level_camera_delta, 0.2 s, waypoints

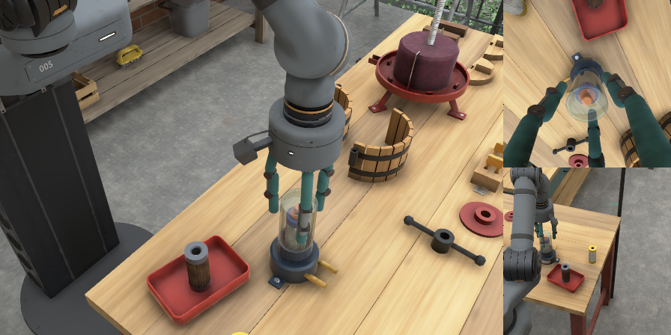R 74 575 508, 1 100 0, -89 1 45, 69. Base. Camera 1465, 0 68 73, 100 0 0

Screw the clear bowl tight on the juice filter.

R500500500500500500460 B500500500
